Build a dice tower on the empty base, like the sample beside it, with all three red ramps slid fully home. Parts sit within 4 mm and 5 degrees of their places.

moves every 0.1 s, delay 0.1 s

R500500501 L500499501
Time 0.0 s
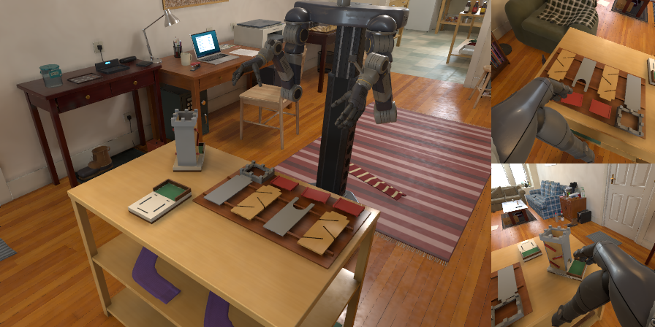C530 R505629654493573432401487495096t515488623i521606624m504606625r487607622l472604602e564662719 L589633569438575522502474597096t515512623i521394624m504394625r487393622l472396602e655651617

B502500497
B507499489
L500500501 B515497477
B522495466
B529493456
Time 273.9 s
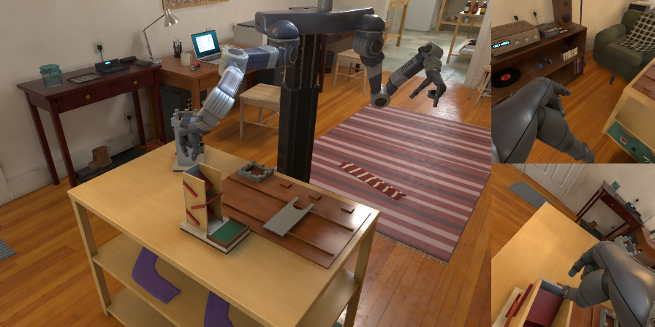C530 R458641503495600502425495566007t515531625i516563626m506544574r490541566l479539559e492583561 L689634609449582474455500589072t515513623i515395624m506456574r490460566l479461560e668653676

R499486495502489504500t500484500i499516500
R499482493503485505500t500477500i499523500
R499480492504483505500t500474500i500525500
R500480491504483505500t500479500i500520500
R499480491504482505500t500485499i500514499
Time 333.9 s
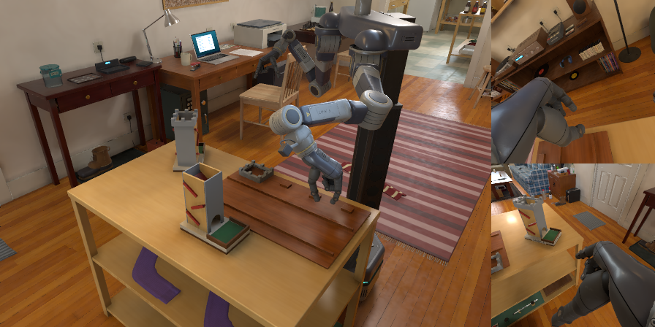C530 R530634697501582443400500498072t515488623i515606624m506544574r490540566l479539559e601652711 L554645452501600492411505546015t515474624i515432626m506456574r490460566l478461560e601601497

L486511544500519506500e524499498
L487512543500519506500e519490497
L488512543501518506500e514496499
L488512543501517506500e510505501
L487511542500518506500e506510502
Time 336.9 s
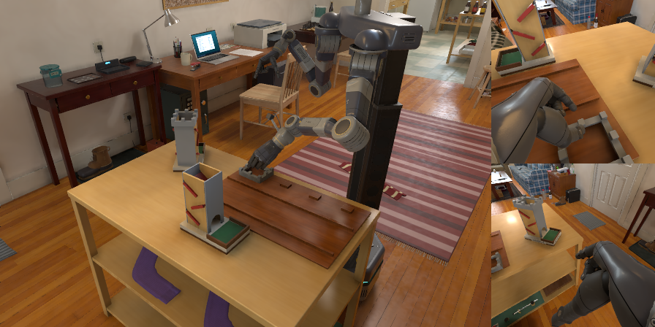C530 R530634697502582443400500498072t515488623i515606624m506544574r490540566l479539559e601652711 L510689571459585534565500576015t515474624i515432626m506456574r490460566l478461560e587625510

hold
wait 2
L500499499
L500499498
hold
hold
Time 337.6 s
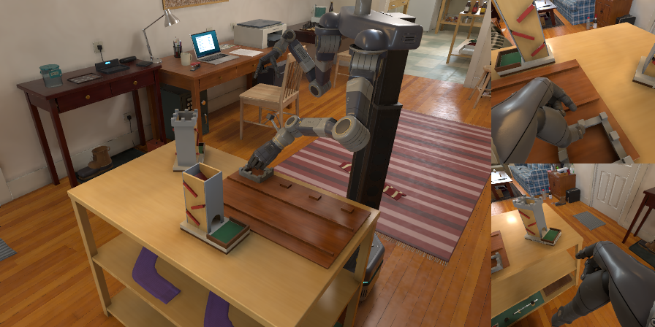C530 R530634697502582443400500498072t515488623i515606624m506544574r490540566l479539559e601652711 L510689570459585534564500576015t515474624i515432626m506456574r490460566l478461560e587625510

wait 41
L499511501
L497522503
L497525504500499500500
L497521503e496510509
L499512501
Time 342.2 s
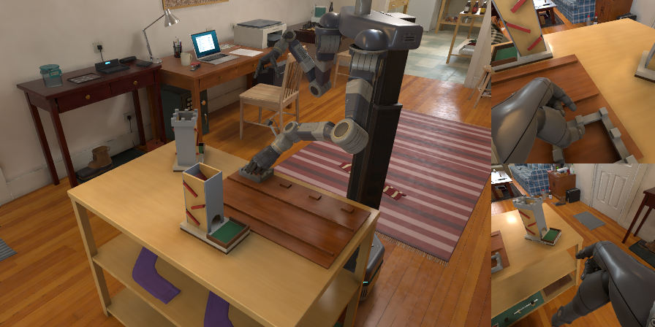C530 R530634697502582443400500498072t515488623i515606624m506544574r490540566l479539559e601652711 L509698571459585534564500577015t515474624i515432626m506456574r490460566l478461560e587630514

L500503500
hold
Lt500496500i500505500
Lt500495500i500506500
Li500506500
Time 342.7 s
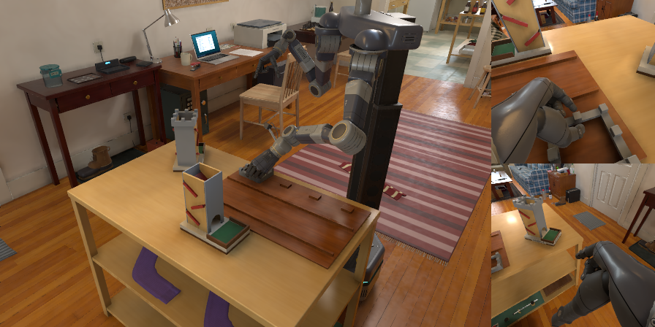C530 R530634697501582443400500498072t515488623i515606624m506544574r490540566l479539559e601652711 L508700572459585534564500577010t515471624i515436626m506457574r490460566l478461560e586631514

Lt500496500i501506500
Lt500496500i501506500
Lt500496500i501506500
Lt500498500i500502499
L501500500t501491497i502510496m500500499r500500499l501500499
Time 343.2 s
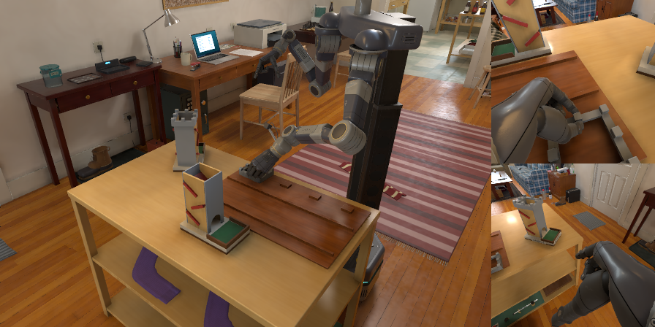C530 R530634697501582443400500498072t515488623i515606624m506544574r490540566l479539559e601652711 L508700572459585534564500577004t515468625i516442626m506457574r490460566l478461560e586631514

Lt502482493i503519492m500500497r500500497l501500497
Lt503475490i505525489
Lm500500497r500500497l501500497
Li505524489m500500497r500500497
Lm500500497r500500497l500500498
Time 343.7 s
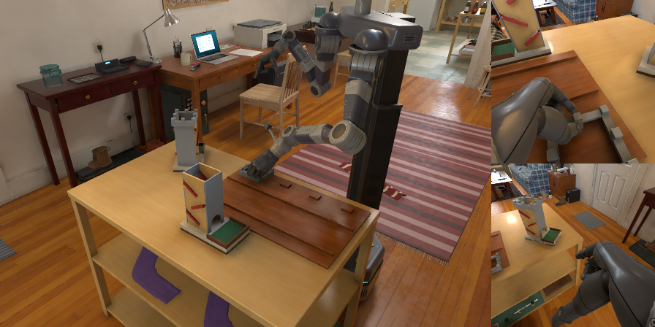C530 R530634697502582443400500498072t515488623i515606624m506544574r490540566l479539559e601652711 L508700572459585534564500577001t515466624i516444625m506456570r490460562l479461556e586631514

Lm500500497r500500497l500500498
hold
Lm500500497r500499497l500499498
hold
Lm500500497l500499498
hold
Lm500499498r499499499l500499499
hold
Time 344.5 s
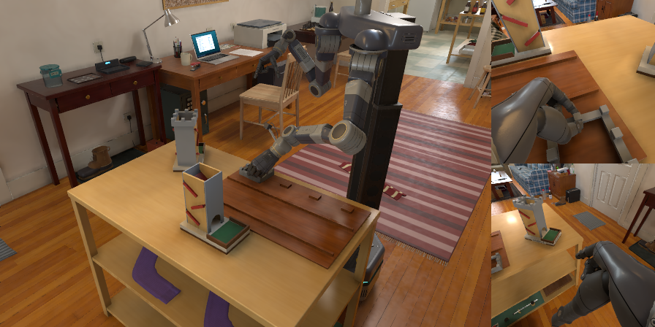C530 R530634697502582443400500498072t515488623i515606624m506544574r490540566l479539559e601652711 L508700572459585534564500577002t515466624i516444625m507455564r490459557l478458551e586631514

hold
Lm500500499r500498499
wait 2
L501498500
L501488500
L501477500
L501466499e496485491
L500458498e494481489
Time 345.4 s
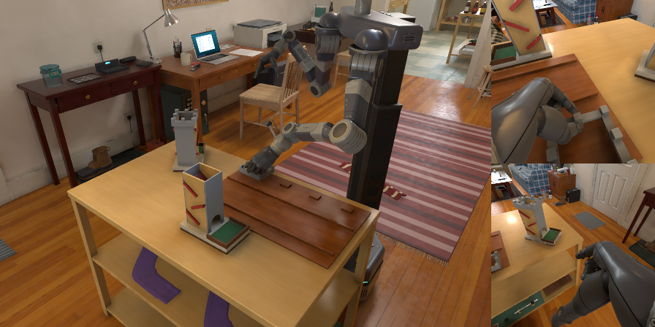C530 R530634697502582443400500498072t515488623i515606624m506544574r490540566l479539559e601652711 L508693572459585534564500577002t515466624i516444625m507455563r490457556l478458551e586627512

L497454494e496478487
L494453487e499475486
L488458477e503471484
L484465469499500501500e507470484
L481469464499499501500e508471486
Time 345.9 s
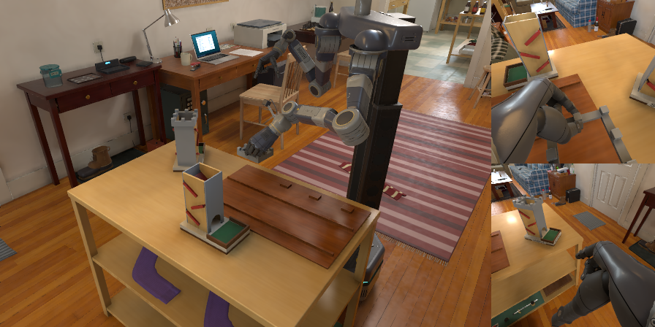C530 R530634697501582443400500498072t515488623i515606624m506544574r490540566l479539559e601652711 L504669564459585533564500577002t515466624i516444625m507455563r490457556l478458551e587613504

L480471462e509470487
L480472461499499501500e508470489
L480472461e508472491
L480473461499499501500e507474493
L480474461e505474495
